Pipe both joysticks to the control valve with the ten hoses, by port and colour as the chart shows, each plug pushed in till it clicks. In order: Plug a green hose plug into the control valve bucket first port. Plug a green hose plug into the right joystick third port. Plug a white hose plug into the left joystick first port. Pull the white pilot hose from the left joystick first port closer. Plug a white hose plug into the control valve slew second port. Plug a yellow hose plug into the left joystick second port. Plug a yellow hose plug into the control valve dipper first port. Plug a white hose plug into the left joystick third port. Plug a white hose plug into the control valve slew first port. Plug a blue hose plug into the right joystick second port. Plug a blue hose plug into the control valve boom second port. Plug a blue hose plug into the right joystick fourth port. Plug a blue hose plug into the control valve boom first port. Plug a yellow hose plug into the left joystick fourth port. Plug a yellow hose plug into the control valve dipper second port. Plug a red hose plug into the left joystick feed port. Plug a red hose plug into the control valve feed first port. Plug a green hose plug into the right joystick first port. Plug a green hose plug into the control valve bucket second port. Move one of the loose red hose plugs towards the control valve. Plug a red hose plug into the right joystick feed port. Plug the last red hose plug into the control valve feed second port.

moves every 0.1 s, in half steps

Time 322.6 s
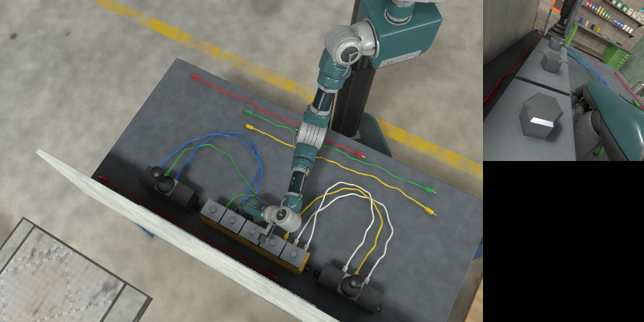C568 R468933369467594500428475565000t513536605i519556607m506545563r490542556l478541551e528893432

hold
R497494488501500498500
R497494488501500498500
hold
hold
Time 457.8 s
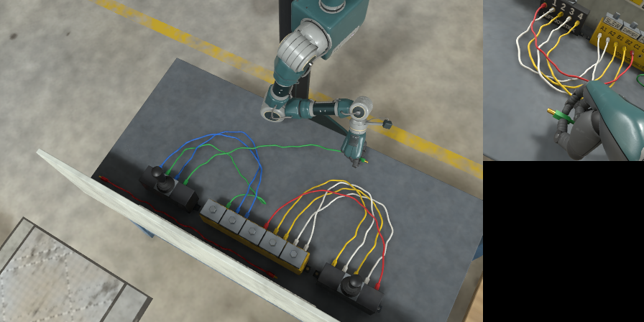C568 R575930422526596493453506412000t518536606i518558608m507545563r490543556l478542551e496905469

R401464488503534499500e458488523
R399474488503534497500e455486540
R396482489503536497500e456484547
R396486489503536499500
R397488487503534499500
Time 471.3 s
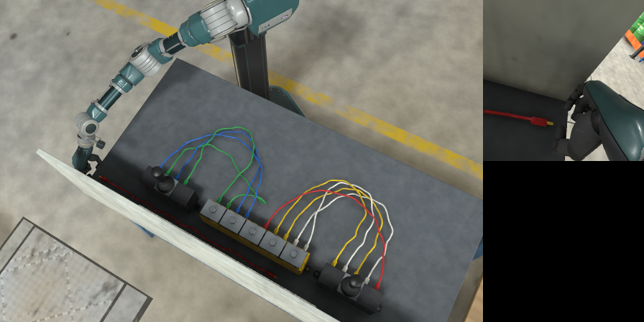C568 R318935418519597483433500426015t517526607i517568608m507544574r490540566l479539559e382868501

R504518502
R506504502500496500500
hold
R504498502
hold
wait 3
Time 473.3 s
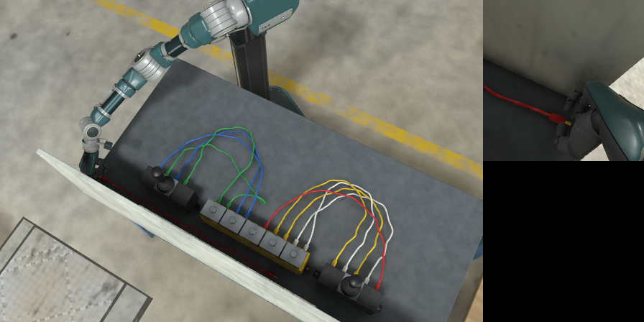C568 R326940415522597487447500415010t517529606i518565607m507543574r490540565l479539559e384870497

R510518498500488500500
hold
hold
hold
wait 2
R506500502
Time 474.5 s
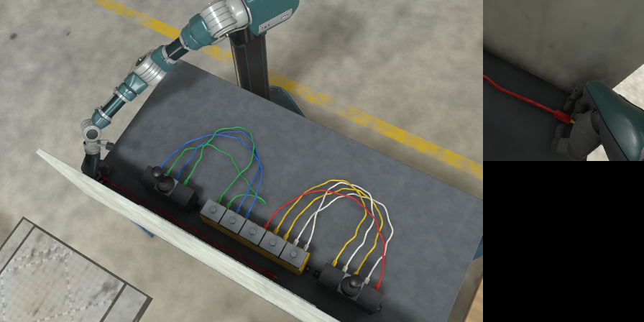C568 R326943414523596487450500413013t517527606i518567607m507544574r490540566l479539560e386871493

R504502502
R504502502
R504502502
R506504502
R506504502
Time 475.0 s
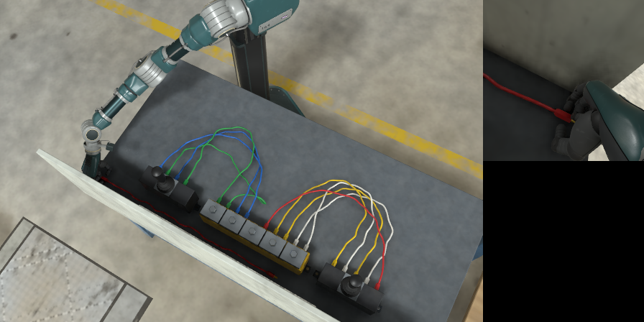C568 R326944414523596487450500413013t517527606i518567607m507544574r490540566l479539560e386871491

R506504502
R504496502
hold
hold
hold
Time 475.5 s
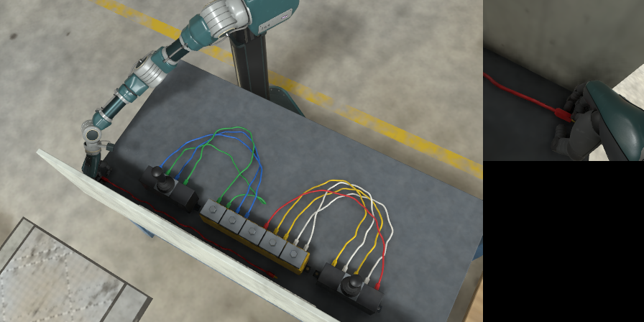C568 R326945414523596487450500413013t517527606i518567607m507544574r490540566l479539560e386871491

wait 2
Rt500501500i500499500
R506498502501500503500t500505500i500495500
R506498502504500502500
R504496502505500498500i500495500
Rt500502500i501495500
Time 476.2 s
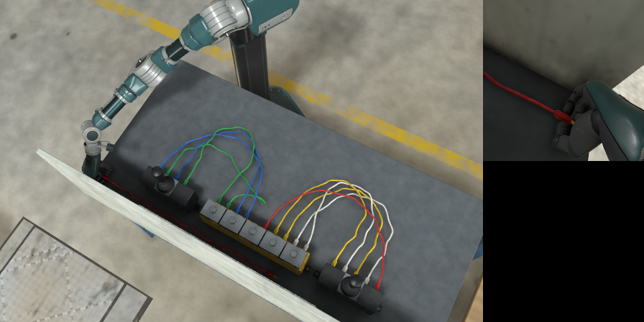C568 R326945415523597489450502413006t517532606i518561608m507544574r490540566l479539560e386871491

Ri500495500
Rt500502500i500495500
Rt501506496i501493496m500500499r500500499l500500499
Rt502516491i503486490m500500497r500500497l501500497
Rt503522485i505480484
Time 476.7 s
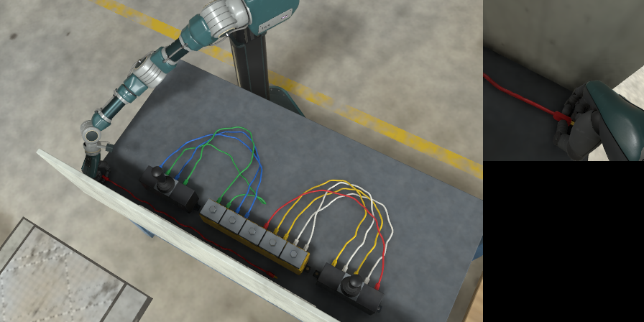C568 R326945414523597489450502413001t518534605i519557607m507544572r490540564l479539558e386870490

Rt503521488i504481487m500500497r500500497l501501497
Rt503523487i504479486m500500497r500500497l501500497
Rm500500497r500500497
Rt503522486i505478485m500500497r500500497l500500498
Ri505478484m500500497r500500497l500500498
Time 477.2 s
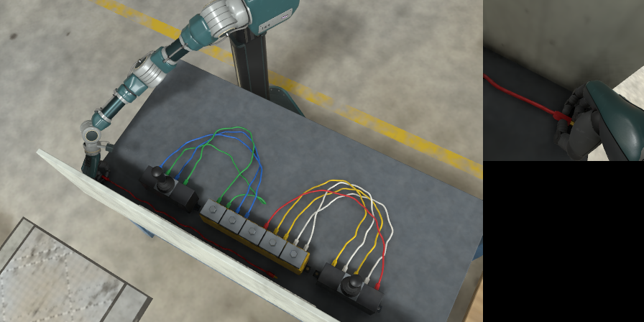C568 R326944414523597489450502413001t518535606i518557608m507544568r490540560l479540554e386870490

hold
Rm500500497r500501498l500501498
R506494502
R506484502
R505468504m500501498r499501499l500501499
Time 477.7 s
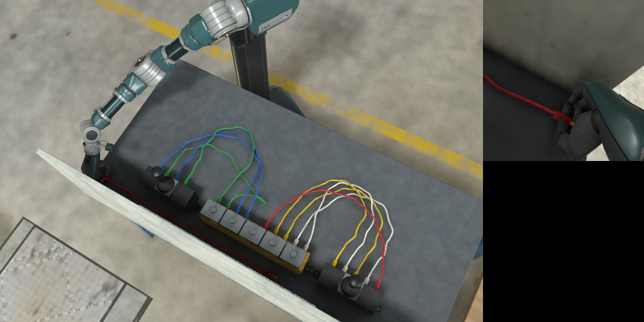C568 R326942415523597489450502413000t518535606i518557608m507544564r491541557l479541552e385870492

R505454509
R505444524500498500500
R509440541500496500500i505478483r500502499
R522448557500494500500
R538462570500494500500
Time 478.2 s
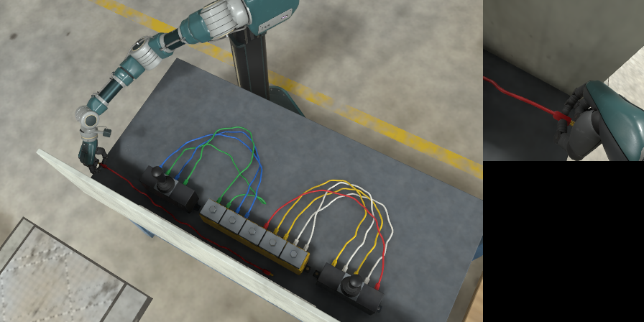C568 R329929424523597490453502412001t518535606i519557608m507545563r490543556l478541551e382868508

R547470574498494499500
R551470574499494497500
R551466569501494498500e524504577
R550462567500494500500e533516566
R548458566498494499500e544528555
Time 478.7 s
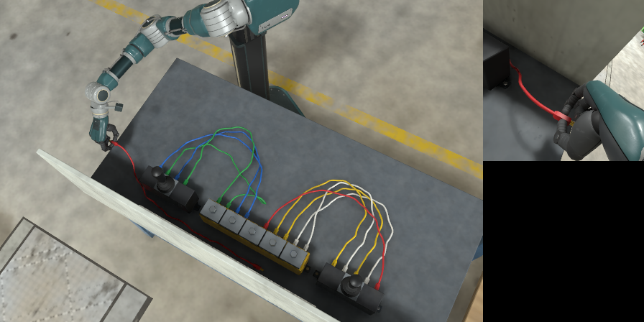C568 R341920444523597490457501410001t518535606i519557608m507545563r490543556l478541551e389870533

R546458565499492497500e544524551
R546456565501492498500e543524542
R546456565501494498500e541514546
R546454565500494500500e543512542
R546454567500492500500e541512537
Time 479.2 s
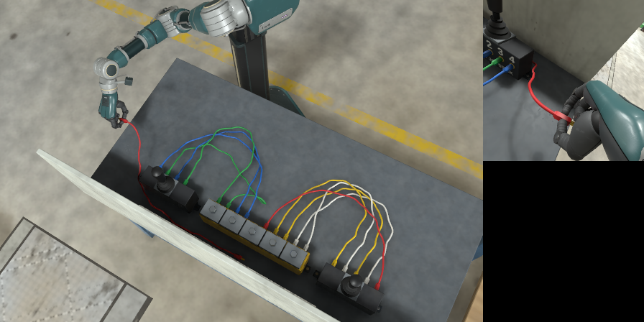C568 R351909460523597491461501408001t518535606i519557608m507545563r490543556l478541551e401875547

R546454565501492498500e539508536
R545454563499494497500e540512528
R545452563499494497500e539512525
R547454563501492498500e541518517
R546454565501492498500e536508522
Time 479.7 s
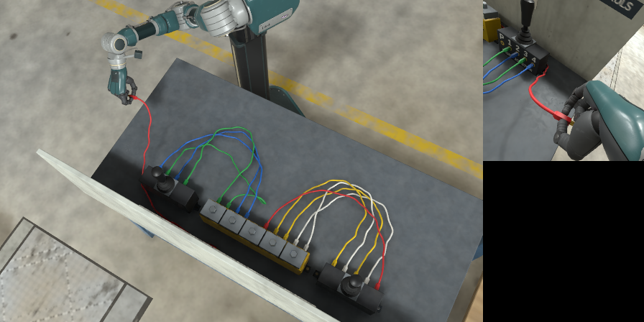C568 R364895479524597492467500405001t518535606i519557608m507545563r490543556l478541551e413878556

R545452563500492500500e533506518
R542454561500494500500e529508512
R540458554499494497500e525512502
R533464544499494497500e516516492
R525472532501494498500e508516486
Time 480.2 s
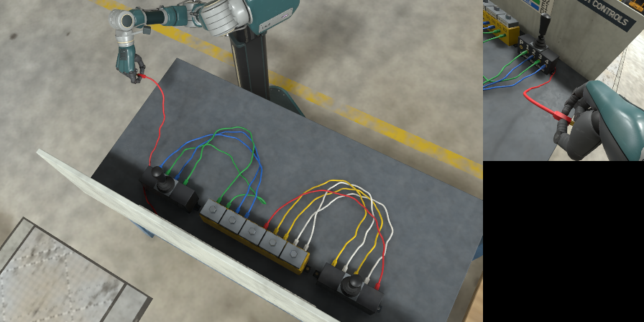C568 R373884494524597493472500404001t518535606i519557608m507545563r490543556l478541551e422881559

R515486517e500510489
hold
hold
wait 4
R503500499
hold
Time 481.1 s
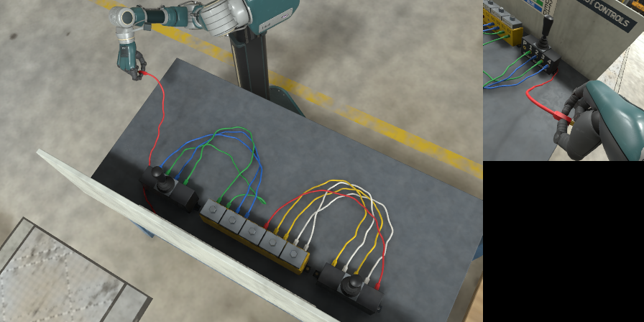C568 R374883495525597494473500404001t518535606i519557608m507545563r490543556l478541551e423882558

hold
B500501499
B501509490
Rt502522486i505478482 B503523473
B506539455
B508550442
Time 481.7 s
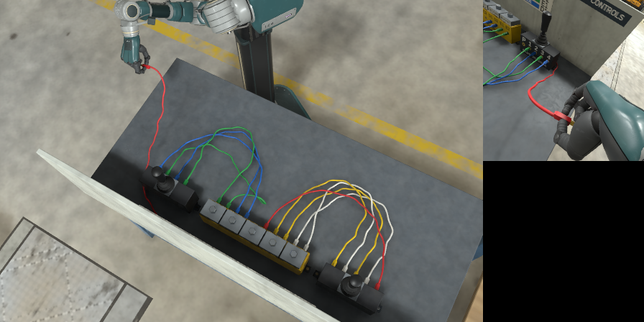C568 R378883506524597492467501406001t518535606i519557608m507545563r490543556l478541551e432882565

R508496501 B508554438
B508551441
B506541452
B504526469
B502511486
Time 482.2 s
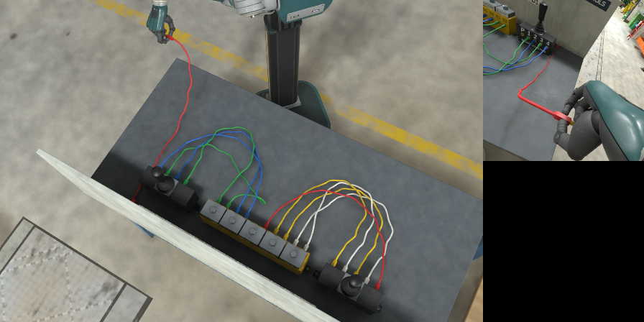C568 R398883534522597487449500414001t518535606i519557608m507545563r490543556l478541551e460882582

B499507488
B496515473
B494529454
B494539441
B494542438
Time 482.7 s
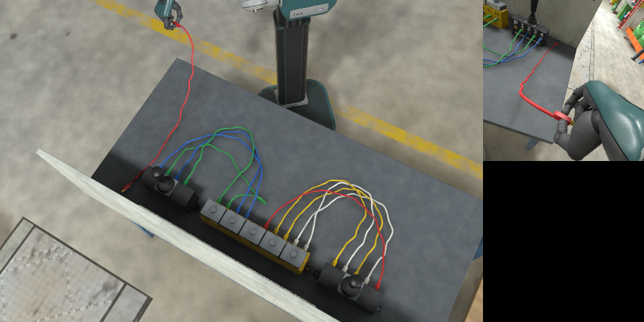C568 R406883553521597485439501421001t518535606i519557608m507545563r490543556l478541551e475882593

B494538442
B495530454
B497519471
B499508487
B497504486
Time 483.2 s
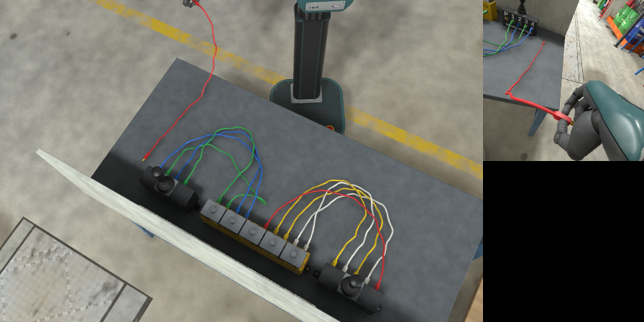C568 R422883573518597482428500430001t518535606i519557608m507545563r490543556l478541551e494883603

B492509471
B486517452
B483523441
B482525438
B484523444
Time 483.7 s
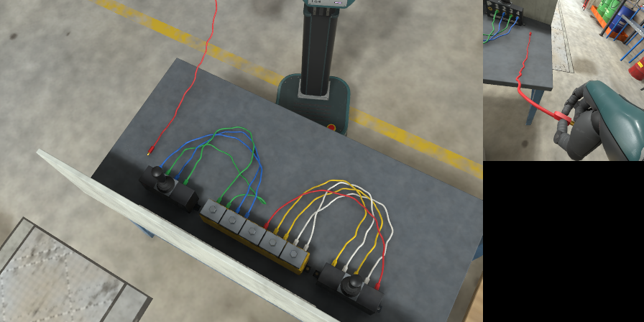C568 R435883599515597479418500443001t518535606i519557608m507545563r490543556l478541551e512882616

B488517456
Rt502521487i505478481 B494510475
hold
hold
hold
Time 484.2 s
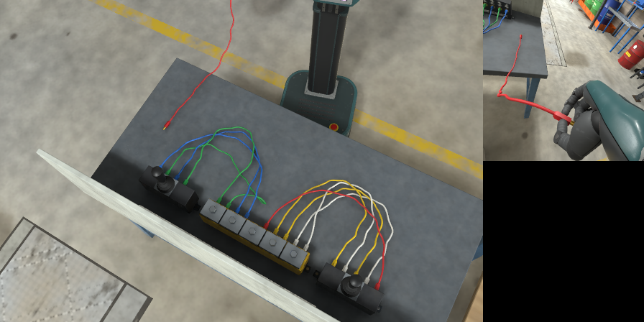C568 R443883610513597478413500450001t518535606i519557608m507545563r490543556l478541551e521883621

hold
hold
hold
hold
hold
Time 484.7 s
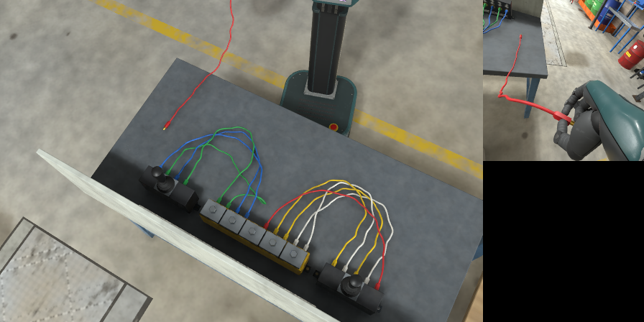C568 R443883611513597478413500450001t518535606i519557608m507545563r490543556l478541551e521882621

R492500499500510500500
R483502499500520500500
R479502498500530500500
R479502498500536500500e490524478
R481502499499538502500e488526473
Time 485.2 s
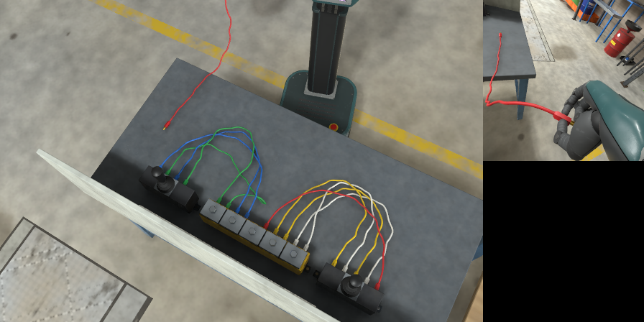C568 R439884611509597476405501469001t518535606i519557608m507545563r490543556l478541551e521885618

R479502498501536503500e492520477
R479502498502536501500
R479502498500538500500
R481502499500538500500
R481502499500538500500
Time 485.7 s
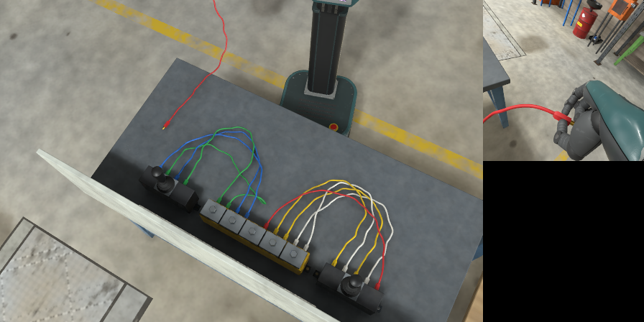C568 R433885611501597474400501499001t518535606i519557608m507545563r490543556l478541551e519889614

R479502498499538502500
R479502498499538502500
R479500498502536501500
R479502498502536501500
R479502498500538500500
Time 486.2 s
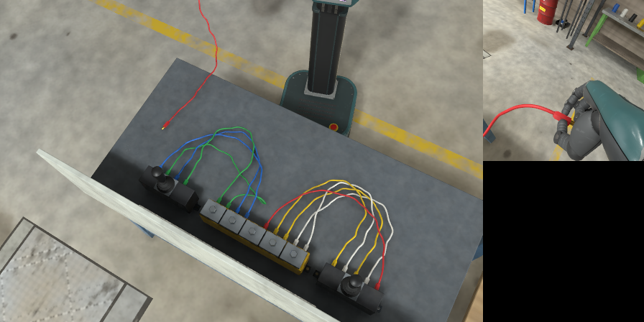C568 R426886611491597476407500536001t518535606i519557608m507545563r490543556l478541551e516893610

R480502496500538500500e469516480
R480502496500538500500
R480502496500538500500
R481502499502536501500t502521488i505477480
R481500499502536501500
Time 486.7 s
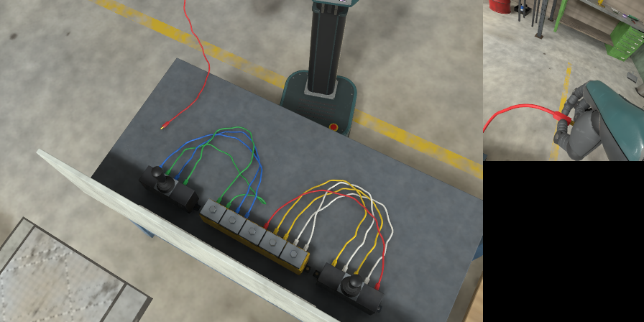C568 R420887611483597480425500566001t518535606i519557608m507545563r490543556l478541551e508896605

R479500498500538500500
R478502495500538500500
R480502496500536500500
R482502497500536500500e453510472
R479502498500538500500e450510470
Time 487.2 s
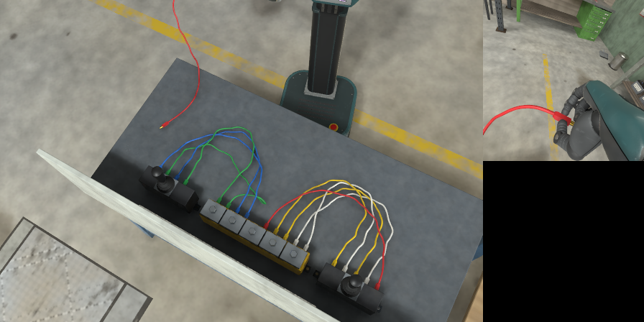C568 R414887611478597487451500587001t518535606i519557608m507545563r490543556l478541551e497898600

R478502495500538500500
R479502498502532501500
R481502499502524501500
R490500498500514500500
hold
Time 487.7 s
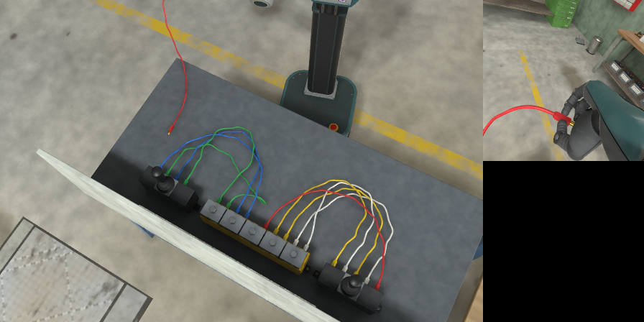C568 R409888611475597494475500597001t518535606i519557608m507545563r490543556l478541551e488898595

hold
hold
R501500498
hold
B503503502
B506508504
